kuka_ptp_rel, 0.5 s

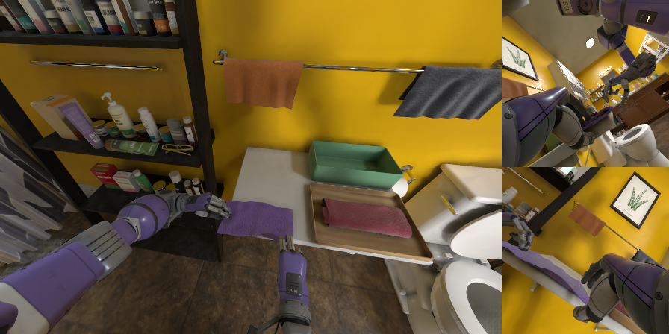R joints 25 33 -71 120 -74 -73 91, 359 -52 25, 69 0 -72, 72 0 69, 45, tips 15 17 124, 24 77 125, 6 77 125, -10 40 66. L joints 60 30 -43 36 144 -97 -122, 452 151 2, 0 -85 -53, 0 53 -85, 20, tips 15 -30 124, 24 -64 126, 7 -64 126, -10 -41 66. Torso joints 411. Base. Head 9 45. Camera 174 13 534, 70 11 -70, 16 -99 0

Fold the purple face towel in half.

R: PTP_REL {A1 0.01, A2 0.01, A3 0.01, A4 0.06, A5 0.01, A6 -0.01, A7 -0.05}
R: GRIP(44.7)
L: PTP_REL {A1 -1.61, A2 0.37, A3 4.62, A4 2.93, A5 -3.14, A6 0.20, A7 2.43}
L: GRIP(0.0)
L: SET_thumb({thumb_x 0.2, thumb_y -6.9, thumb_z 0.0})
L: SET_index({index_x -0.4, index_y 7.2, index_z 0.1})
L: SET_middle({middle_x 0.3, middle_y 6.6, middle_z -0.5})
